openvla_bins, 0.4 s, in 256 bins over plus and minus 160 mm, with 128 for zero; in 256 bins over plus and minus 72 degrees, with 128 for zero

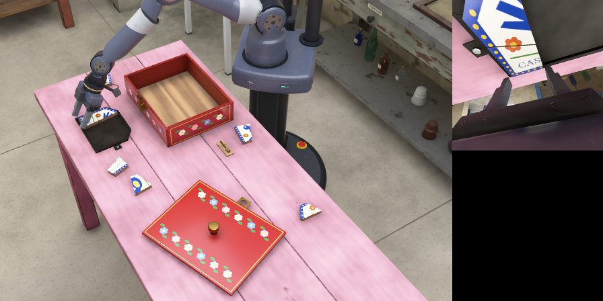R -502 -108 1970, -44 80 41, 52 60 -61, 65. Base. Camera 1363, -1 -70 -72

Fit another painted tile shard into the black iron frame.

135 80 132 118 151 150 159 128 128 128
